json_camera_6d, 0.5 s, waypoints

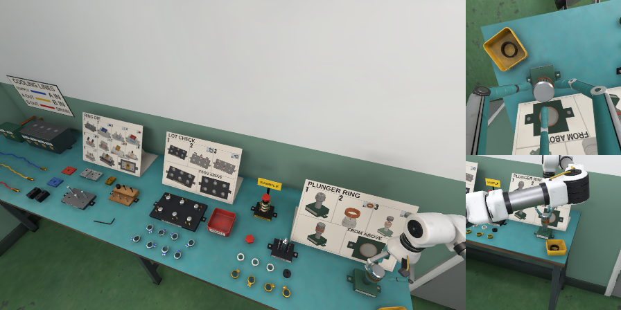R 521 406 813, 0 72 69, -50 -59 63, 55, tips 0 -34 198, 30 13 199, -28 19 199. Base. Camera 1012, -1 -72 -69
{"arm": {"position": [0.521, 0.406, 0.813], "rotation": [-0.864, 0.350, -0.362, -0.503, -0.595, 0.627], "gripper": 0.055, "thumb": [0.000, -0.034, 0.198], "index": [0.030, 0.013, 0.199], "middle": [-0.028, 0.019, 0.199]}, "base": [0.000, 0.000, 0.000]}

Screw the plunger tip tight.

{"arm": {"position": [0.488, 0.352, 0.722], "rotation": [-0.863, 0.350, -0.364, -0.504, -0.593, 0.628], "gripper": 0.080, "thumb": [0.000, -0.046, 0.199], "index": [0.040, 0.023, 0.199], "middle": [-0.039, 0.023, 0.199]}, "base": [0.001, 0.000, 0.000]}
